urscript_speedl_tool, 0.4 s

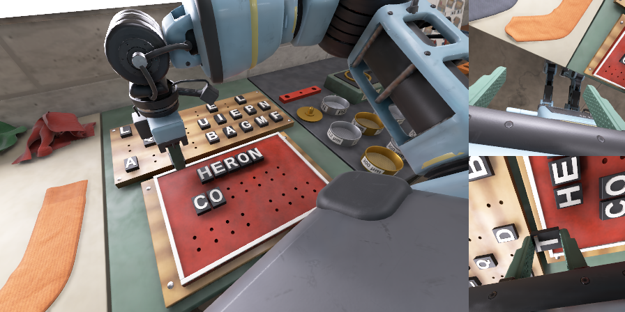R -122 294 265, -1 100 1, 45 1 -89, 37. L -303 37 -31, 0 100 0, 79 0 61, 110. Base. Head -38 48. Camera 1171, 0 74 67, 100 0 0

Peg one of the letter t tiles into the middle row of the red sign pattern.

speedl(in_tool([0.121, 0.170, 0.002, 0.00, -0.01, 0.00]), a=5) # right
rq_move(255) # right
speedl(in_tool([0.000, 0.000, 0.000, 0.00, 0.00, 0.00]), a=5) # left
rq_move(0) # left
set_base([0.000, 0.000, 0.000])
set_head([0.00, 0.00])
